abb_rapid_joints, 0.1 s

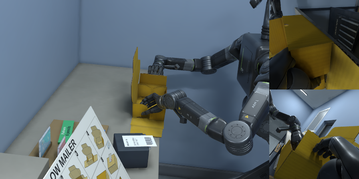R joints 36 45 -33 86 136 -64 -83, 472 -144 910, 9 75 -66, 8 65 75, 78, tips 15 1 125, 21 94 125, 4 94 125, -12 94 122, -27 91 108. L joints 41 45 -51 109 64 -38 -73, 518 97 851, 77 -14 -62, 18 98 0, 0, tips 15 -39 124, 21 -54 125, 5 -51 125, -12 -48 121, -27 -49 109. Torso joints 263. Base. Camera 513 1469 1502, 4 -93 -37, -99 -8 8
T_ROB_R: MoveAbsJ [36.1,44.8,-32.9,86.0,135.6,-64.1,-82.6], vmax, fine, tool0;
T_ROB_R: g_MoveTo 78.1;
T_ROB_R: Set_thumb [14.8,0.7,124.7];
T_ROB_R: Set_index [21.3,93.6,125.4];
T_ROB_R: Set_middle [3.9,94.1,125.5];
T_ROB_R: Set_ring [-12.5,93.5,121.8];
T_ROB_R: Set_little [-26.7,91.1,108.4];
T_ROB_L: MoveAbsJ [41.3,44.8,-51.0,108.9,63.8,-37.9,-72.9], vmax, fine, tool0;
T_ROB_L: g_MoveTo 0.0;
T_ROB_L: Set_thumb [15.4,-39.2,123.8];
T_ROB_L: Set_index [21.3,-53.8,125.3];
T_ROB_L: Set_middle [4.6,-50.8,125.1];
T_ROB_L: Set_ring [-12.1,-48.0,120.5];
T_ROB_L: Set_little [-27.3,-49.0,108.8];
Set_torso [262.7];
Set_base [0.0,0.0,0.0];

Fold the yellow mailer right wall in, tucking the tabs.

T_ROB_R: MoveAbsJ [40.1,44.5,-38.3,87.1,130.7,-61.4,-79.0], vmax, fine, tool0;
T_ROB_R: g_MoveTo 76.6;
T_ROB_R: Set_thumb [14.8,5.1,125.2];
T_ROB_R: Set_index [20.8,92.2,126.0];
T_ROB_R: Set_middle [3.9,93.4,125.5];
T_ROB_R: Set_ring [-12.5,90.7,121.7];
T_ROB_R: Set_little [-27.7,92.9,107.8];
T_ROB_L: MoveAbsJ [40.9,44.7,-51.2,108.5,63.8,-37.6,-73.3], vmax, fine, tool0;
T_ROB_L: g_MoveTo 0.2;
T_ROB_L: Set_thumb [17.8,-54.9,117.9];
T_ROB_L: Set_index [20.7,-46.3,122.2];
T_ROB_L: Set_middle [4.5,-47.2,123.3];
T_ROB_L: Set_ring [-11.7,-46.0,119.6];
T_ROB_L: Set_little [-27.1,-49.5,109.6];
